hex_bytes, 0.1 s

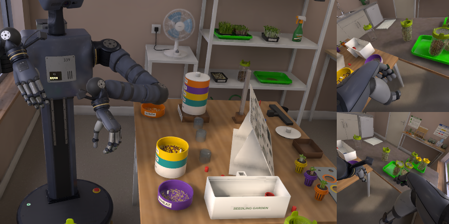R -394 527 1118, 31 94 14, 41 0 -91, 96, tips 15 -12 123, 21 106 124, 4 106 125, -13 107 122, -28 104 102. L -186 700 1084, -24 94 -26, -86 -8 50, 33, tips 15 -23 124, 21 -71 125, 4 -71 126, -12 -71 122, -28 -74 109. Base. Camera 885, 4 44 90, 100 -8 0

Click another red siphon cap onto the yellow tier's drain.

800800800800800800000800800800800800800800800800800800800800800800800800800800800800A848008008008008008008008008008008008008008008009558007FE
